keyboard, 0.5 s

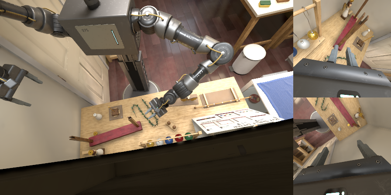R -533 448 232, 0 100 0, -20 0 -98, 92. L -107 858 229, -70 65 -31, -55 -20 81, 26. Base. Camera 1104, -13 92 38, 99 14 0

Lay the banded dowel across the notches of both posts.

L> d69 f13 w13 i11 q16 l4
